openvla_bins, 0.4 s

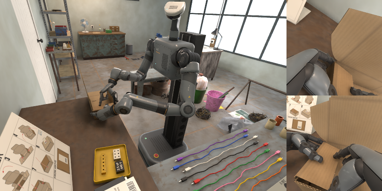R -241 47 1003, 20 98 1, -90 19 -39, 73, tips 18 -14 121, 29 106 124, 6 44 75, -13 40 67. L -278 95 926, -49 -6 87, 73 -57 37, 62, tips 17 8 122, 28 -97 125, 6 -44 75, -13 -40 67. Base. Camera 614, 4 -87 -49

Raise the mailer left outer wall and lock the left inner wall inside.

129 129 128 128 128 128 184 128 129 128 128 128 128 128 128 128 128 128 128 135 127 107 151 146 105 61 129 106 128 127 147 128 128 128 125 128 128 126 128 128 128
